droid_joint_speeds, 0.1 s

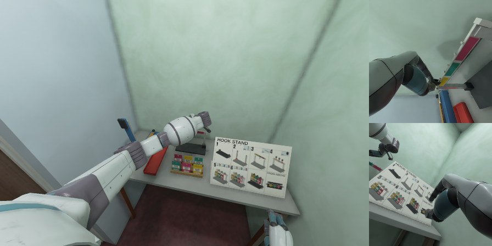R joints -23 19 -10 128 -90 -20 98, 470 -204 123, 86 -1 -51, 51 -1 86, 15, tips 21 33 153, 23 83 154, 8 54 93. L joints 64 27 -54 74 -7 -92 30, 866 355 215, -7 72 -69, -96 -24 -15, 0, tips 22 -44 153, 25 -72 155, 9 -56 79. Torso joints 561. Base. Head 23 32. Camera 120 35 744, 78 33 -53, 39 -92 0

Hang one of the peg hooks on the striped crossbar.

[0.00, 0.00, 0.00, 0.00, 0.00, 0.00, 0.00, 0.87, 0.000, 0.000, 0.000, 0.000, 0.000, 0.000, 0.000, 0.000, 0.000, 0.02, -0.03, 0.00, -0.07, 0.00, 0.05, 0.00, 1.00, 0.000, 0.000, 0.000, 0.000, 0.000, 0.000, 0.000, 0.000, 0.000, 0.000, 0.000, 0.000, 0.00, 0.00, 0.00]
